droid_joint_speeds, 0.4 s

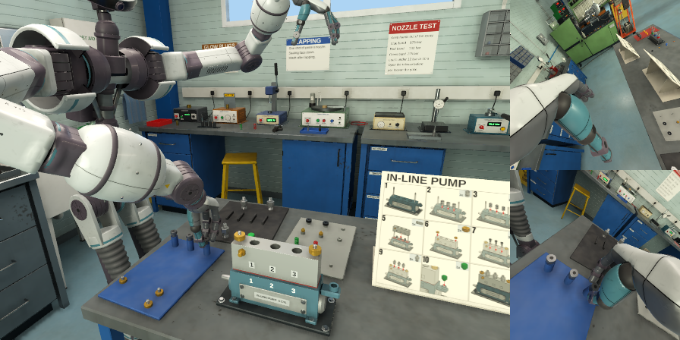R joints 96 57 -124 122 91 -28 -37, 429 -131 63, 1 0 -100, -1 100 0, 18, tips 21 37 153, 34 76 155, 9 76 155. L joints 106 61 -58 106 71 -105 52, 637 371 632, -1 0 -100, -96 -27 1, 119, tips 21 14 152, 30 -130 154, 6 -130 154. Torso joints 557. Base. Camera 873 -817 540, -36 88 -32, 93 37 -3

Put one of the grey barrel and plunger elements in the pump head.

[0.00, 0.00, 0.00, 0.00, -0.01, 0.00, 0.01, 1.00, 0.000, 0.002, 0.000, 0.000, -0.008, 0.000, 0.000, -0.012, 0.000, 0.00, 0.00, 0.00, 0.00, 0.00, 0.00, 0.00, 0.00, 0.000, 0.000, 0.000, 0.000, 0.000, 0.000, 0.000, 0.000, 0.000, 0.000, 0.000, 0.000, 0.000]
